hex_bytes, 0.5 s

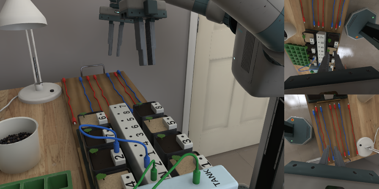R -110 345 1023, -12 97 -19, -99 -12 3, 19. L 13 273 736, 7 93 -36, 82 15 55, 19. Base. Camera 520, 0 46 89, 100 1 0

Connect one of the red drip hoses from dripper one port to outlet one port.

35A8907EB95364E4F6D99BA794BAC980C4EB9FEDAE800800800
